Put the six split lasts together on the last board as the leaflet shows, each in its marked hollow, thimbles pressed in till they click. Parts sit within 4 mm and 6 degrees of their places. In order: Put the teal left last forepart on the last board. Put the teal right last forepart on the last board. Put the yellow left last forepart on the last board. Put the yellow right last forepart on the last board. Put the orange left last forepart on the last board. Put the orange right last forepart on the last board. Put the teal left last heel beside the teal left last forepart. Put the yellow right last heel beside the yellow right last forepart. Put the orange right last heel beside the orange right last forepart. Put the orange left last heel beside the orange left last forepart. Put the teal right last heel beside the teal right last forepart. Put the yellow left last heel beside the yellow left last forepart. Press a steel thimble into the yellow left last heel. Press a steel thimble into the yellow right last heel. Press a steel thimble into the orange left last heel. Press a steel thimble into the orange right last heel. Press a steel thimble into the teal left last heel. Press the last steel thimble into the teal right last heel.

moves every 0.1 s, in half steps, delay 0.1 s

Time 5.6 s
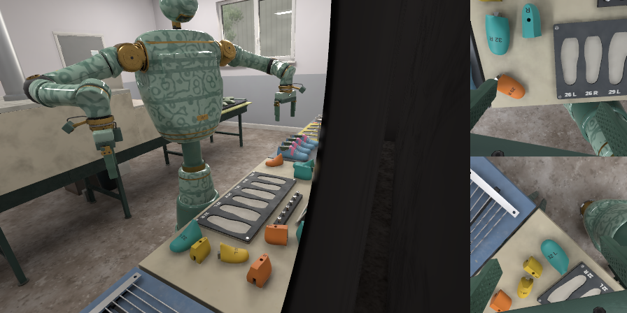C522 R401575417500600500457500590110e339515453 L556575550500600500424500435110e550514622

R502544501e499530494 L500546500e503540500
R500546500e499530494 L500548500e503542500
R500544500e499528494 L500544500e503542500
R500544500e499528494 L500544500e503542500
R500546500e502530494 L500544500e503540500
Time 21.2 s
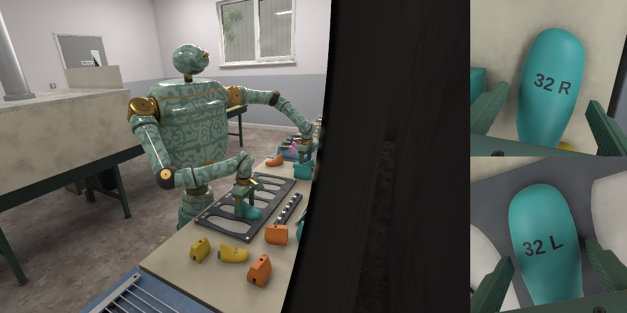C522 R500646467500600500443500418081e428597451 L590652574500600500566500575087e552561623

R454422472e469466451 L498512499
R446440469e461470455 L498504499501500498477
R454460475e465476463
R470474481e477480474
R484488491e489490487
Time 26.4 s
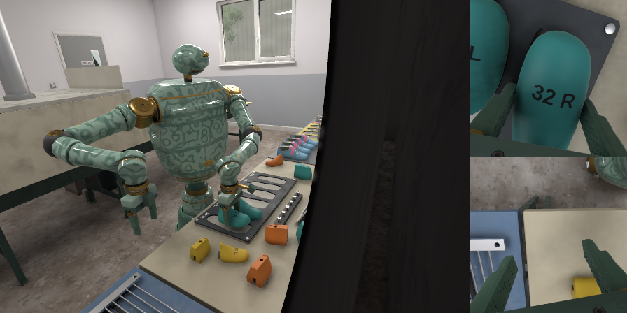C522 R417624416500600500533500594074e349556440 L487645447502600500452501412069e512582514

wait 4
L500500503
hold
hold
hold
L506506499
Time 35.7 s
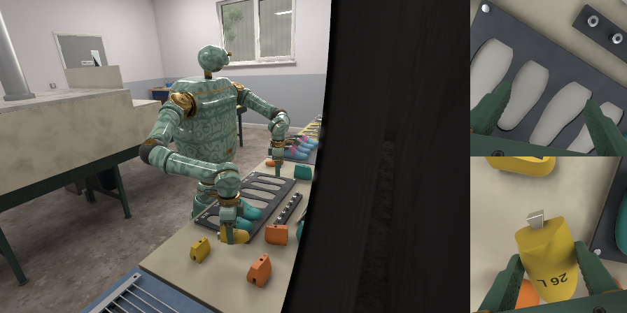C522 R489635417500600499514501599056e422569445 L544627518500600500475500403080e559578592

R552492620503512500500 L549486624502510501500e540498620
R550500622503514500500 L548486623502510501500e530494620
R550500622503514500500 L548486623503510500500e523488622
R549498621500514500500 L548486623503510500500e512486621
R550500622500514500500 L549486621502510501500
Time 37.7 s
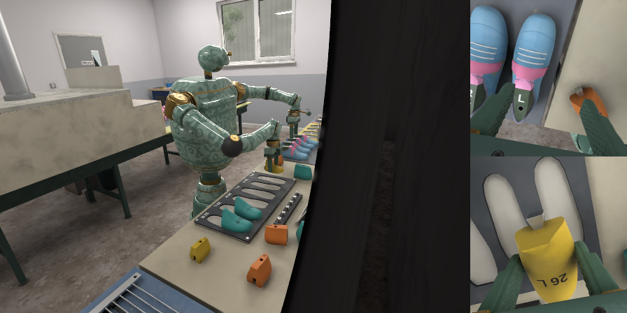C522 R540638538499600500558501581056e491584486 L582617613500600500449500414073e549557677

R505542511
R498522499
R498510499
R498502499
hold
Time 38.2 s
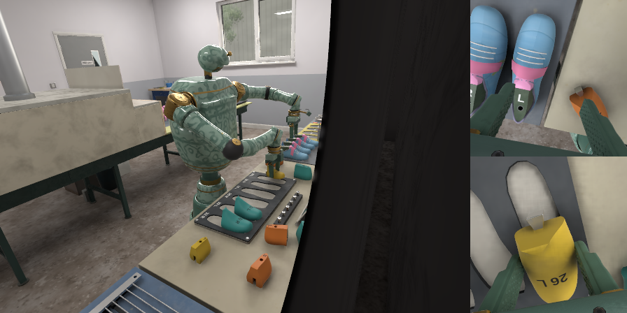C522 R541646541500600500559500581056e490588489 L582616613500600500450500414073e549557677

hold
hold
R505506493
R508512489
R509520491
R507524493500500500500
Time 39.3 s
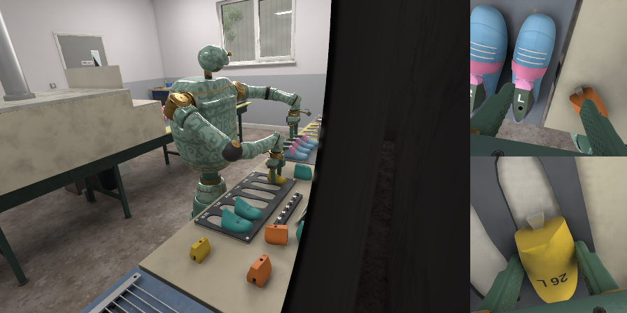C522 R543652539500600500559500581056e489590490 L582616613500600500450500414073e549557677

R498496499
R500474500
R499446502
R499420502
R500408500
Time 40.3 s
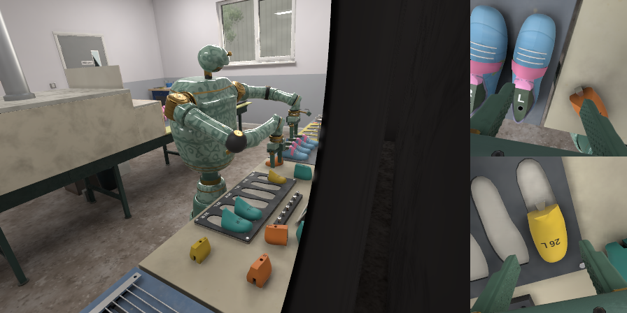C522 R543630539500600500559500581067e494578485 L582617613500600500450500414073e549557677

hold
hold
B504501493
B510501481
B516501469
R501502496500500500500 B520501460
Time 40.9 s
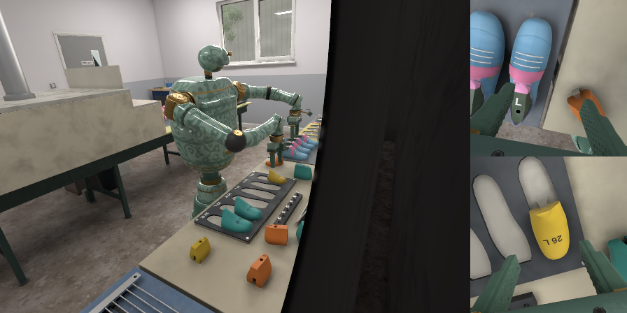C522 R544630535500600500562500579067e492578481 L585616607501600500447500416073e557557670

R498500499 B523501455
B523501454
B520501459
B516501468
B510501481
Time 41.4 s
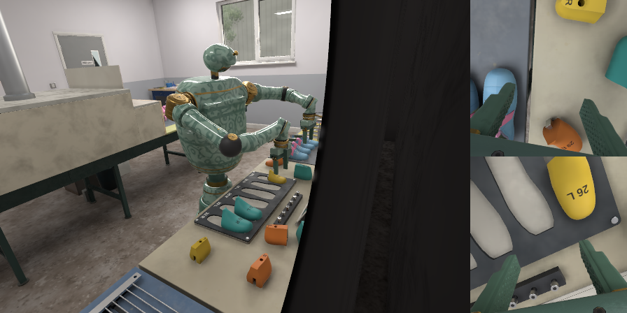C522 R545630515500600500573500568067e487578471 L598617580500600500434500425073e579557648

hold
hold
hold
hold
hold
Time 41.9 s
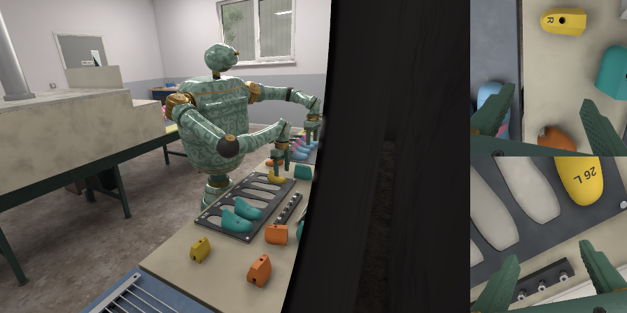C522 R545630512500600500574500567067e486578470 L599616577500600500433500426073e581557646

L515508489
L533518474500498500500
L557532455500496500500
L573540442500496500500
L583546436500494500500
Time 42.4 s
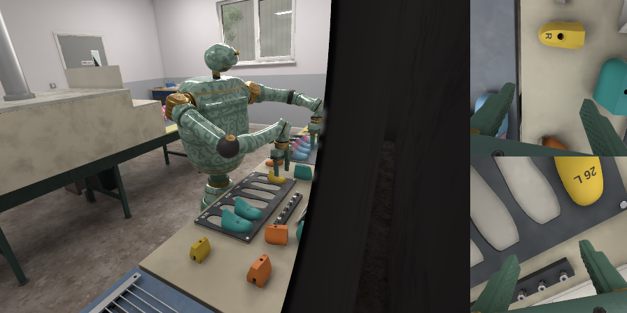C522 R545630512500600500574500567067e486578470 L608621570500600500434500425073e585565636

L585546436
L579544438500496497500
L570538444500496497500
L551528460500496497500
L533518474
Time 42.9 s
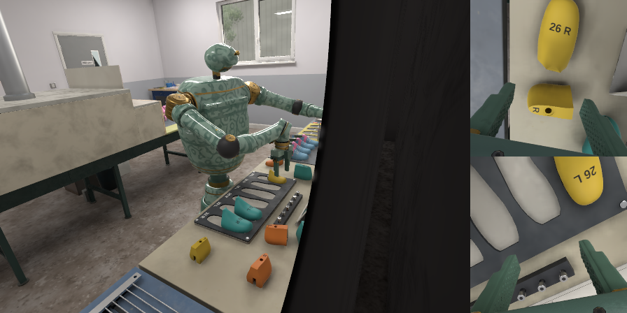C522 R545630512500600500574500567067e486578470 L628633554499600500437499422073e588575613

L517506487
hold
hold
L499500502
L500502500
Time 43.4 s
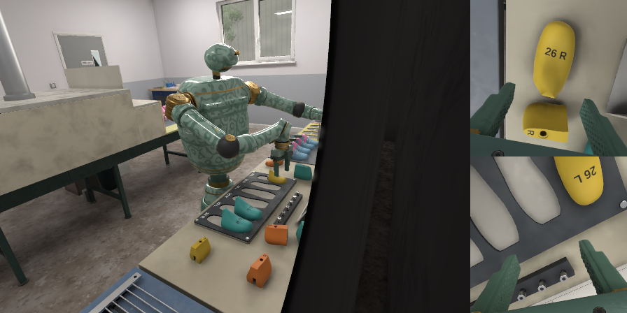C522 R545630512500600500574500567067e486578470 L631634552500600500438500422073e588575610

L506514495
L511530488500498500500
L517550483
L521562481500498500500
L515564486
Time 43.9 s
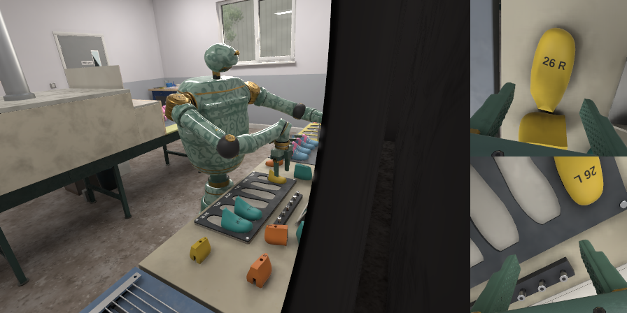C522 R545630512500600500574500567067e486578470 L634642549499600500438500421073e587579601

L507558493500498497500
L502544497
L502528501500500497492
L500512500
hold
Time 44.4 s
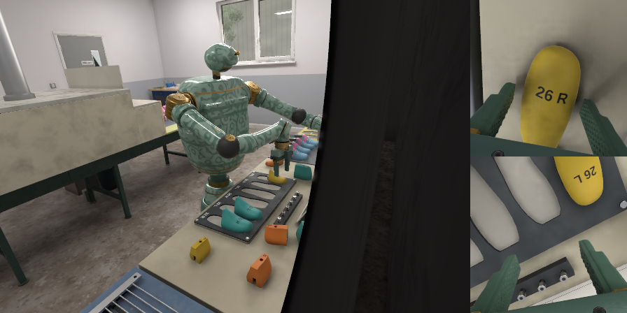C522 R545630512500600500574500567067e486578470 L636654548500600500439500421065e585582596

hold
L499498502500500500483
hold
L500500500
hold
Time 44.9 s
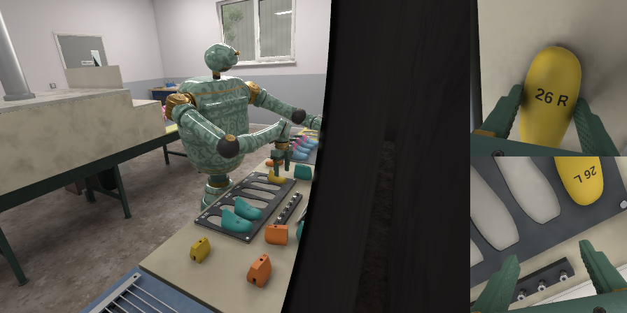C522 R545630512500600500574500567067e486578470 L636654548500600500439500421056e585582596

hold
L500500500500500500490
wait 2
L499480502
L500456500
L500426500
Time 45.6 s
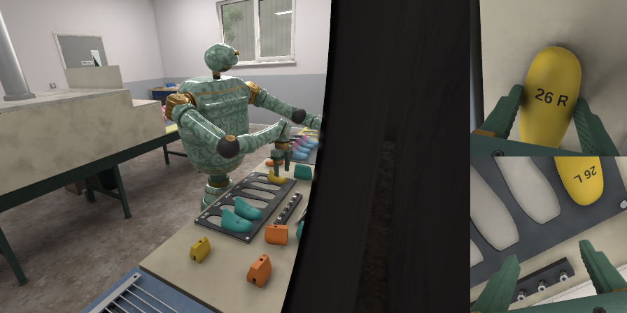C522 R545630512500600500574500567067e486578470 L636650548501600500439501421056e585581598

L498408499
L500404500
L500414500
L500436500
L498458499
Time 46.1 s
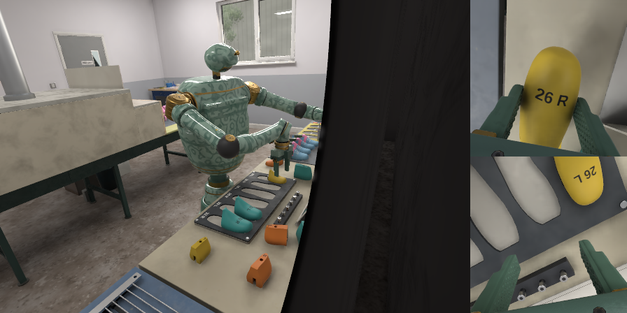C522 R545630512500600500574500567067e486578470 L636629548501600500439500421056e589573603

L498478499
hold
L499498502
hold
hold
B500495506
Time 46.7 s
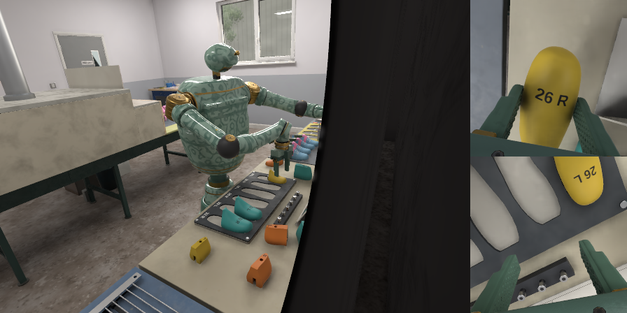C522 R545630512500600500574500567067e486578470 L636627548500600500439500421056e589572603

B499487518
B498477533
B498469545
B498461556
B498455565
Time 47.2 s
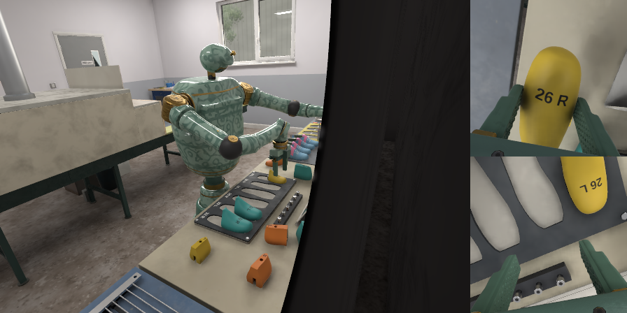C522 R543630514500600500565500576067e490578465 L628627561500600500450500414056e575572610

B498449572
B498446577
B498445579
B498445578
B498448574
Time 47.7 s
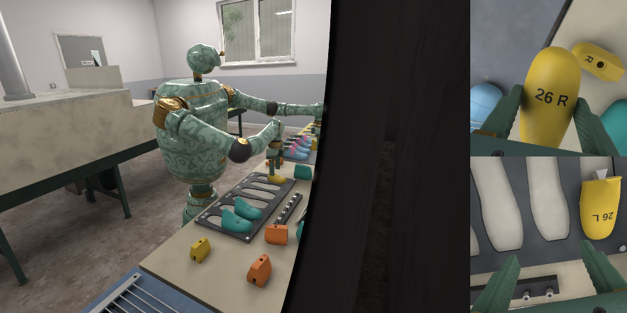C522 R536630517500600500542500591067e499578455 L606627585500600500475500403056e541572618

B498452569
B498458560
B498465550
B498474537
B498483524
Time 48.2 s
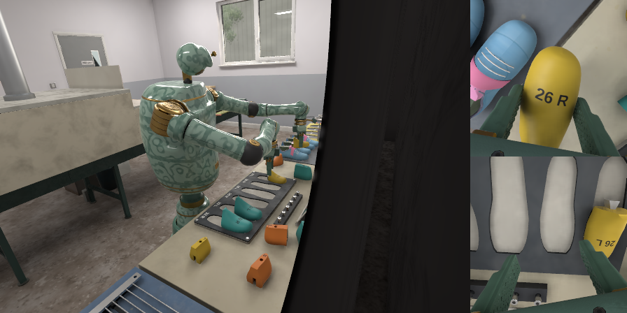C522 R531630518500600500523500597067e507578450 L586626599500600500495500400056e516572618

hold
hold
hold
hold
hold
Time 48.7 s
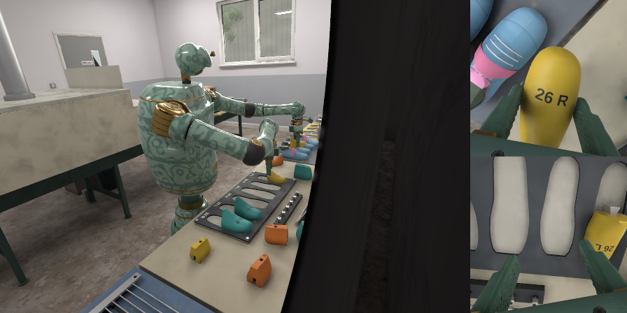C522 R531630519500600500521500598067e508578450 L584627600500600500497500400056e513572618

hold
hold
R500500476500488500500 L485500480500504500500
R500500446500472500514 L470502456500508500500
R500500411500456500500 L451502428500512500500
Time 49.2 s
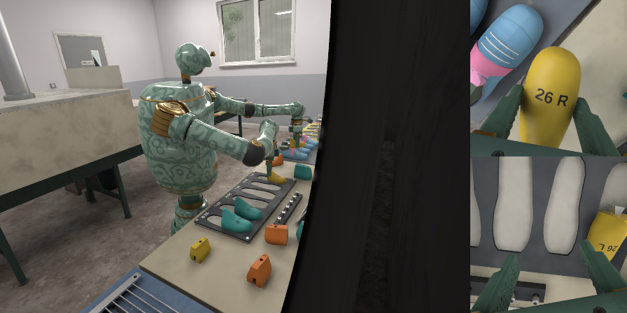C522 R531630513500600500512500599079e507578445 L581627596500600501494501400056e512573619

R502500391500446500500 L439504407499516502500
R504502377500438500500e460514398 L430506396499518502500
R503502372499434502500e450514401 L426508393499518502500
R505502369497432500500e444510406 L425508392499518502500
R508502368497432500500e441504411 L426506390499518502500
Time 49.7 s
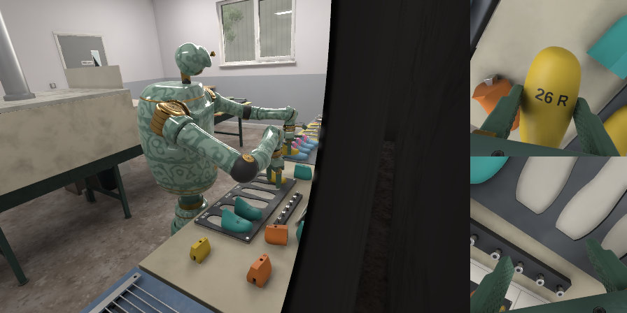C522 R532631482500600500458500591081e496581419 L564629570501600500479501402056e510577619

R509502367499432502500e440502418 L427508389500518503500
R511502368499432502500 L427508389500520503500
R513502369498432499500 L426508390499520502500
R514502370498434499500 L426506390499518502500
R516502371497434500500 L425508392500518500500
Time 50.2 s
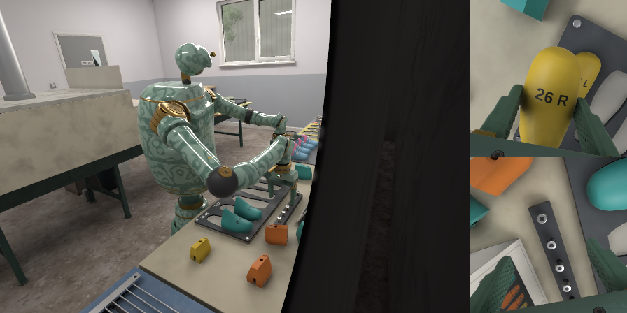C522 R536632448500600501414500550081e480580401 L544631542500600501463501407056e515582607

R520502372497432500500 L431516397500518500500e513528426
R525502373498432499500 L443542418499514502500
R527500372498432499500 L460564442499510502500
R531500374498432499500 L479560470
R535500375498432499500 L493542490498502499500
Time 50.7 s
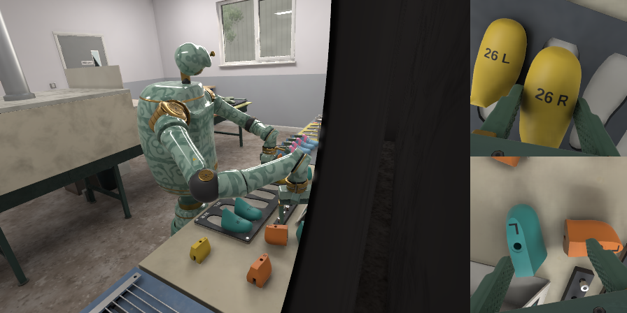C522 R542632414500600500400500491081e473578394 L532642523499600501453501412056e515591592

R538500377498432499500 L499522502
R539500380498434499500 L500508503
R537502386498438499500
R532504400498444499500
R522506427497460498500
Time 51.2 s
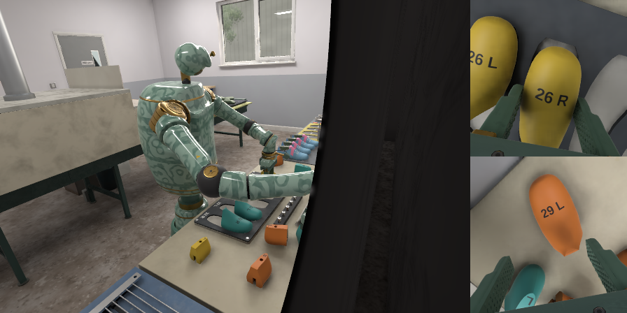C522 R551633384499600501421500439081e481575398 L532646523500600501453500412056e514593592

R514508456497474498500
R497500498502500501500
hold
hold
hold
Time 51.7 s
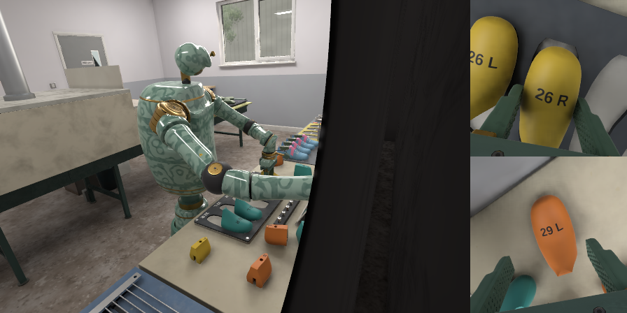C522 R552633382500600501423501437081e481575399 L532646523500600501453500412056e514593592

hold
L502506497
L506516495
L508522496
L505524496500500497500
L503520500
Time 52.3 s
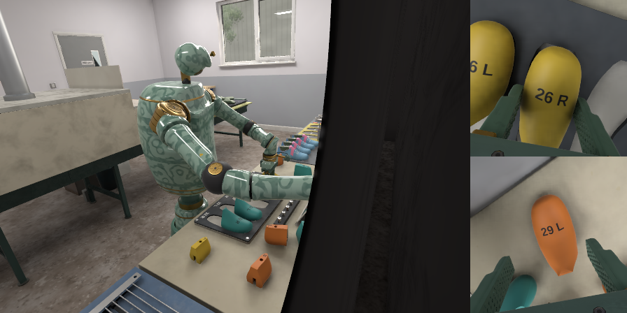C522 R552633382500600501423501437081e481575399 L533649522499600501453500412056e513595591

L500514500
hold
hold
hold
R485508504499492502500 L500500500500500500511
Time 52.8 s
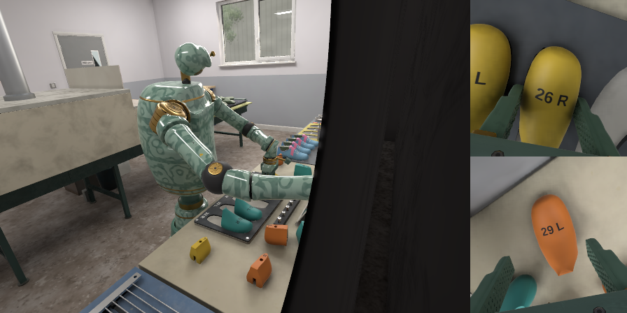C522 R552633382500600501423501437081e481575399 L533652522501600501453501412056e512596591

R471522509497486500500
R473548507498488499500
R485568504500494500500 L497496500
R494576501 L500478503
R497572500 L503456510
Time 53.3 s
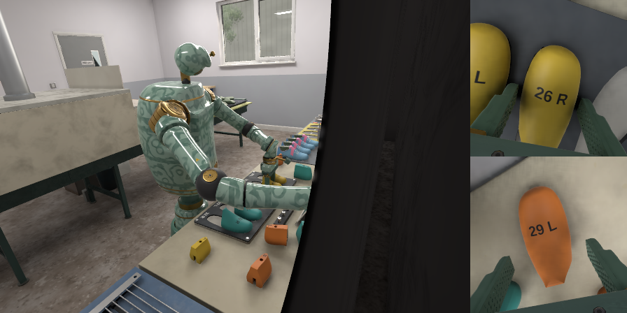C522 R547647383499600500428500431081e478581399 L533650522501600500453501412067e512595591

R500552500 L507434525
R499534502498498499492 L511422540
R500514500 L517426552499500502500
R500504500498500499483 L519436556
L515454545
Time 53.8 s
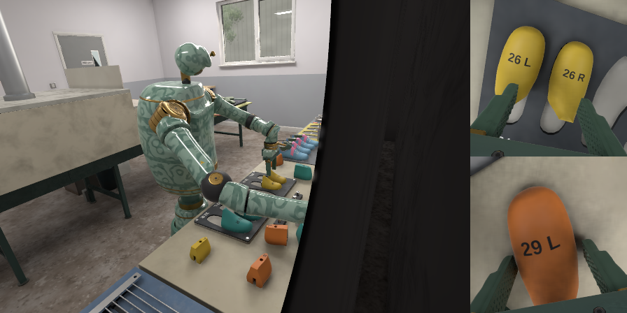C522 R547655384499600500428499430063e479583402 L537633532501600500453500412067e517584601

L508470530
L502486514
hold
R500498500500500500490
hold
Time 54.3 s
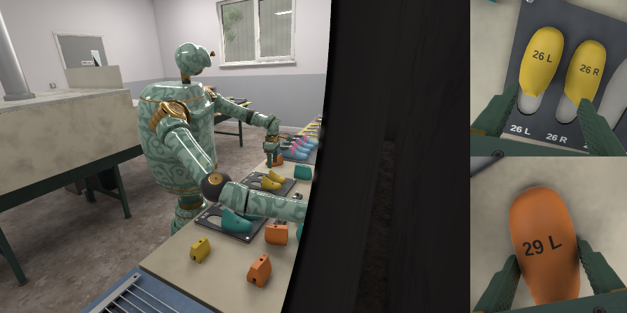C522 R547655383500600500428499431063e479583402 L538629536500600500453500412067e517581605

R499494502 L500500503500502500500
R499474502 L504500515500514500500e491508509
R497448500 L509502529500530500514
R499414504 L513504546500550500500
R497394515 L519504560500564500500
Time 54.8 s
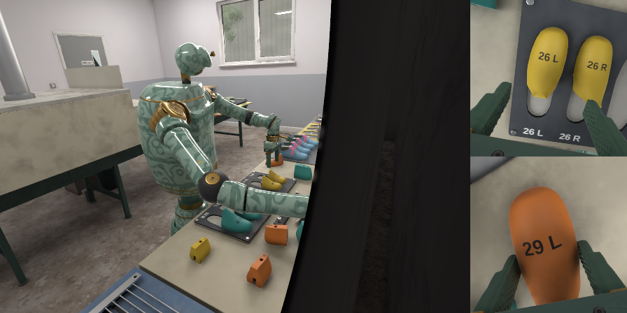C522 R547645384500600499428500431063e477580398 L540630541500600500435500424081e514582609

R488406551502498501500 L520504568500572500500
R479434588502496501500 L522506570500576500500
R472468615500494503500 L520506571500576500500e465508539
R469488626500494503500 L522506572500576497500e464508536
R469500630502494501500 L523506571500576497500e468504534
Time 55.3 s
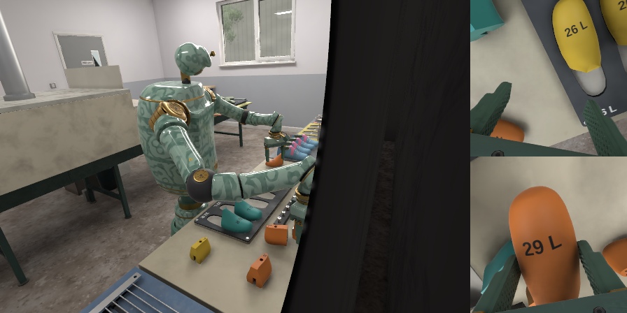C522 R542630406500600499430499428063e471578393 L546631559500600499402500481081e506583620

R469500630502494501500 L523506571501576498500e473500530
R469500633503494502500 L523504571500578500500e475498529
R470500631 L523504571500578500500e474498526
R470500631502496501500 L522504570501576498500
R470500631502494501500 L522506570501576498500
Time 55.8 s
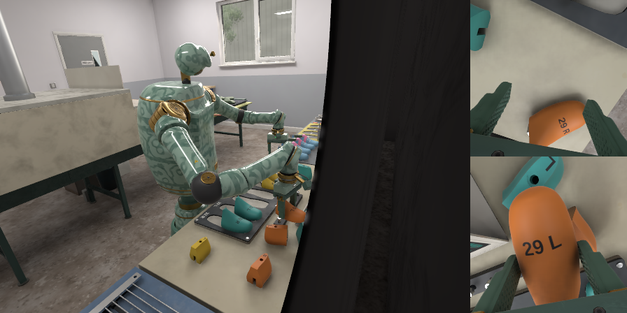C522 R534631439500600499433499425063e475582398 L552632578500600500412500548081e499583627

R470498631502494501500 L522506570501576498500
R469498630502494501500 L523506571500576500500
R470498628500494500500 L521504567500572500500
R470500628501494498500 L519502560501564498500
R470500628501494498500 L513502544501548498500
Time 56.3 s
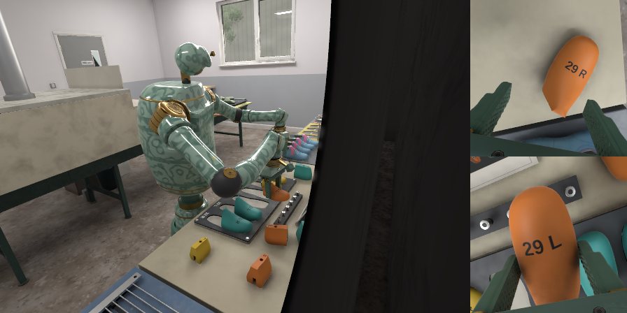C522 R527631473499600499438499422063e488585412 L558634595500600500459500591081e495582631

R471500627502494501500e550514585 L507502527500532500500
R471504627502494501500e544516593 L505500513500516500500
R471514620e533520595
R477544591501496498500
R485570556
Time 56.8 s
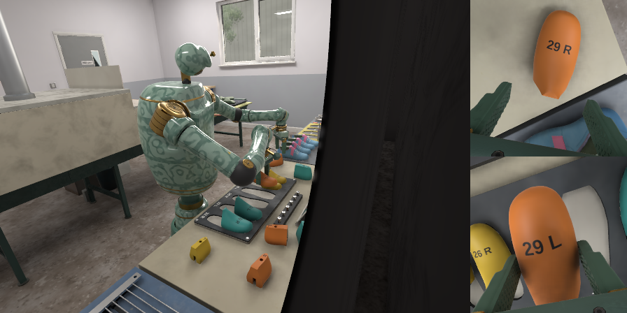C522 R520635503499600499441499419063e498590435 L559634599500600500473500596081e495582631

R493566524
R498546506
R498524499
R500508497
hold
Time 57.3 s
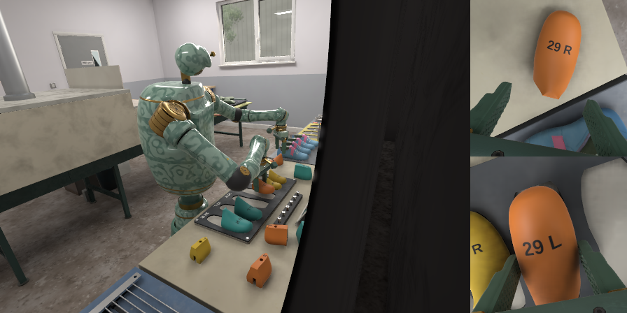C522 R519646507500600500441500419063e494597439 L559634599500600500473500596081e495582631

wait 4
R498500499
hold
R498498499
hold
hold
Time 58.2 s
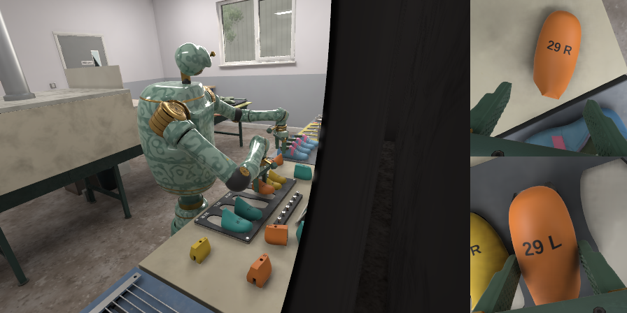C522 R519646506500600500441500419063e493597439 L559634599500600500473500596081e495582631

R503506495
R507514493500500503500
R509522494
R508524496
R502520497
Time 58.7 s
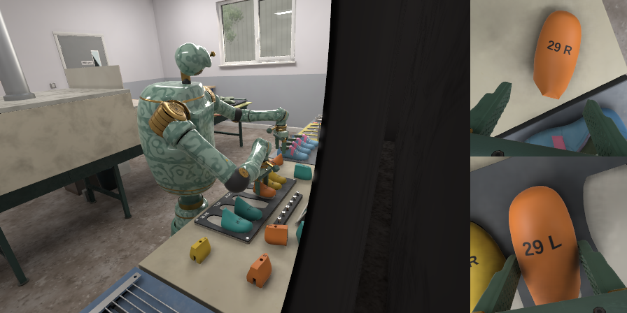C522 R521650505498600500442499419063e492598439 L559634599500600500473500596081e495582631

R498514499
hold
R500502500
hold
hold
R498500499500500500511 L482510497
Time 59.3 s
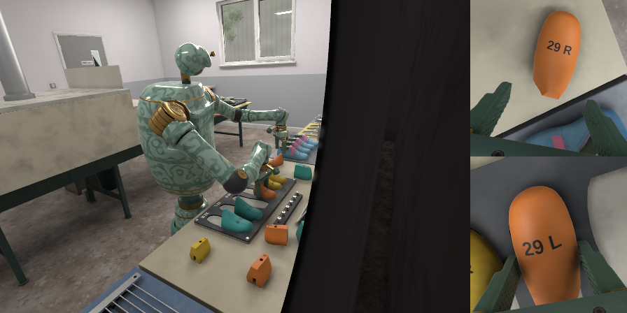C522 R520652505498600500442499419063e491599439 L559634599500600500473500596081e495582631

R497500498 L466522496500498500500
L459542495e466518510
R497494500 L462560495498498499500
R500478497 L476570495498498499500
R503458492e511484491 L491566499
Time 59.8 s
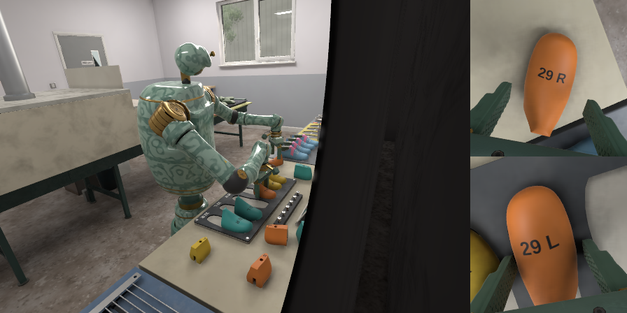C522 R520650505499600500442499419074e492598438 L551646598500600499471501596081e488587633

R507436476e517470476 L498548499
R511422461e522458459 L498530499501500498492
R514424446498500499500 L499514502
R515438444 L498504499500500500483
R514456456500500500500
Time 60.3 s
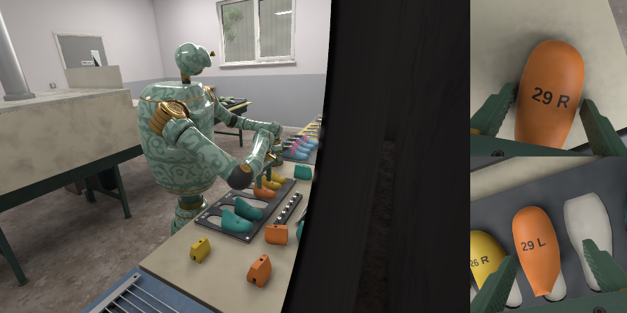C522 R523633495500600500441500419074e496588428 L551654598500600500471500596063e487590631

R508472471
R503486485
hold
L500500500500500500490
hold
R501500496500502500500 L500494500
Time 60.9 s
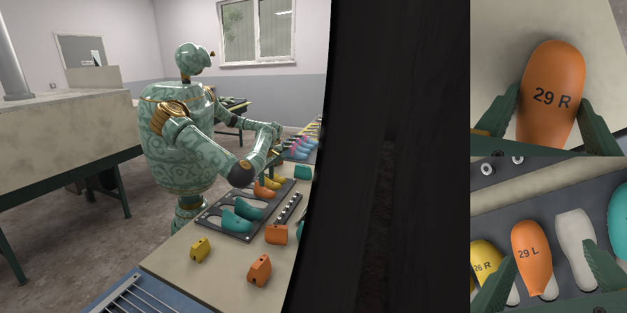C522 R524629491499600500442500419074e496585425 L551654598500600500471500596063e487590630

R507500473500510500500 L500474500
R514502446500520500500 L500448500
R524504411500534500500 L498414496500498500500
R533508386500544500500e457494433 L494394484500490500500
R539508373500550500500e452494434 L482408450500470500500
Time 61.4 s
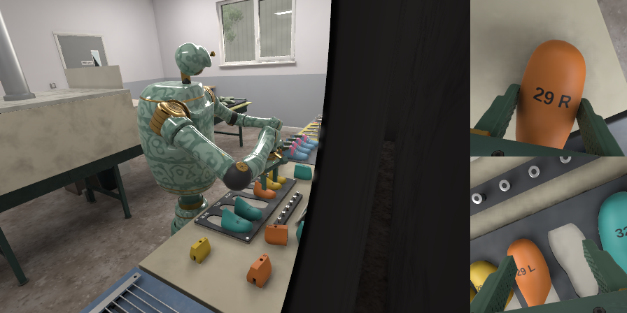C522 R529630477499600500428500431074e490584413 L551641597501600500470500595063e488583635

R540508369498552499500e453490439 L467438415499450502500
R541506367498552499500 L459468392500436503500
R540506369498552499500 L456488383500428503500
R540508369498552499500 L456498380499426502500
R539508370498552499500 L456498380499428502500
